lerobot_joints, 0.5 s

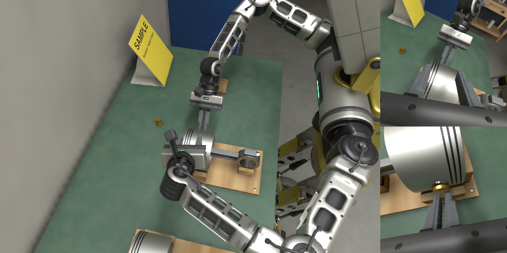R joints 108 21 -121 97 -47 30 140, 442 59 76, 1 64 -77, 100 -3 -1, 7. L joints 92 67 -89 93 -30 67 114, 458 197 199, 3 -89 -45, -99 -10 13, 44. Torso joints 381. Base. Camera 360 641 878, 13 -58 -81, -98 -20 -1
{"right_j1.pos": 108.0, "right_j2.pos": 20.7, "right_j3.pos": -120.8, "right_j4.pos": 96.8, "right_j5.pos": -47.1, "right_j6.pos": 29.7, "right_j7.pos": 140.1, "right_grip.pos": 7, "left_j1.pos": 91.6, "left_j2.pos": 67.3, "left_j3.pos": -88.7, "left_j4.pos": 92.9, "left_j5.pos": -29.9, "left_j6.pos": 67.0, "left_j7.pos": 114.2, "left_grip.pos": 40, "t1.pos": 381.4, "forward.pos": 0.0, "left.pos": 0.0, "turn_left.pos": 0.0}

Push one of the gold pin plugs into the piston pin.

{"right_j1.pos": 108.0, "right_j2.pos": 18.8, "right_j3.pos": -120.7, "right_j4.pos": 95.8, "right_j5.pos": -46.9, "right_j6.pos": 29.4, "right_j7.pos": 141.0, "right_grip.pos": 0, "left_j1.pos": 91.6, "left_j2.pos": 67.3, "left_j3.pos": -88.7, "left_j4.pos": 92.9, "left_j5.pos": -29.9, "left_j6.pos": 67.0, "left_j7.pos": 114.2, "left_grip.pos": 40, "t1.pos": 381.4, "forward.pos": 0.0, "left.pos": -0.1, "turn_left.pos": 0.0}
